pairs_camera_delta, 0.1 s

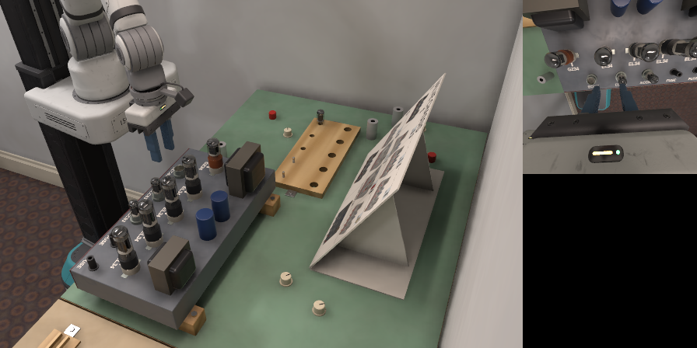R -204 -50 1035, 6 78 62, -43 58 -69, 35. Base. Camera 795, -6 -78 -62

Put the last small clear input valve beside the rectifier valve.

position x=+38 y=-35 z=+22 rotation rx=+0.2 ry=+0.0 rz=+0.0
